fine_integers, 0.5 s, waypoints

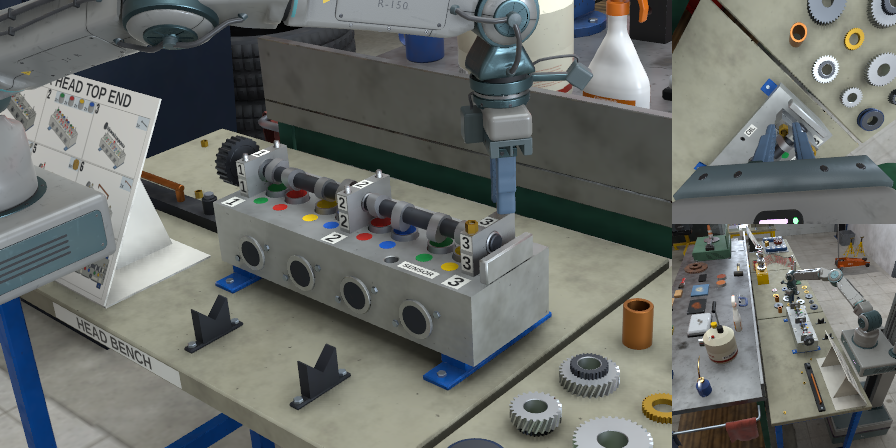R 437 -561 191, -1 0 -100, -67 -74 0, 23. Base. Camera -470 -1262 712, 61 67 -43, 71 -70 -9
43718,-56094,19081,-29313,11278,98,2314,0,0,0

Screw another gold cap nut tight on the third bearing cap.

43755,-56068,19089,-28611,12952,100,805,1,-2,1
